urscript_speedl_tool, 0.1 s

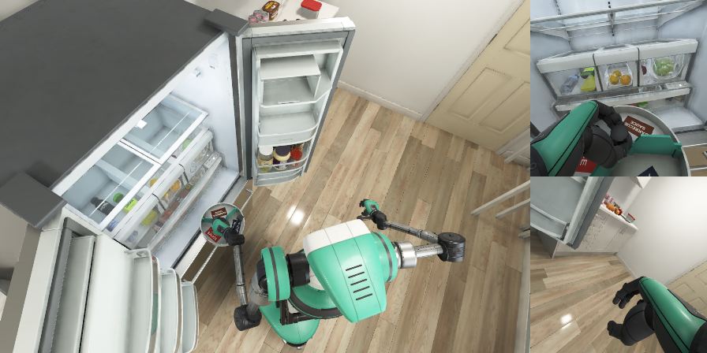R 630 1478 615, 0 98 18, 2 -18 98, 29, tips 15 25 124, 23 69 125, 7 69 126, -10 40 66, -22 39 60. L -170 1427 514, 3 85 53, 95 14 -29, 23, tips 15 -28 124, 23 -67 124, 6 -64 124, -10 -43 56, -22 -42 51. Base. Camera 1615, 4 87 49, 100 -4 0

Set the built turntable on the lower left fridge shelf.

speedl(in_tool([0.000, 0.000, 0.000, 0.00, 0.00, 0.00]), a=5) # right
rq_move(177) # right
set_thumb([0.000, 0.000, 0.000]) # right
set_index([0.000, 0.000, 0.000]) # right
set_middle([0.000, 0.000, 0.000]) # right
set_ring([0.000, 0.000, 0.000]) # right
set_little([0.000, 0.000, 0.000]) # right
speedl(in_tool([0.000, 0.000, 0.000, 0.00, 0.00, 0.00]), a=5) # left
rq_move(234) # left
set_thumb([0.000, 0.000, 0.000]) # left
set_index([0.000, 0.000, 0.000]) # left
set_middle([0.000, 0.000, 0.000]) # left
set_ring([0.000, 0.000, 0.000]) # left
set_little([0.000, 0.000, 0.000]) # left
set_base([0.205, 0.042, 0.01])
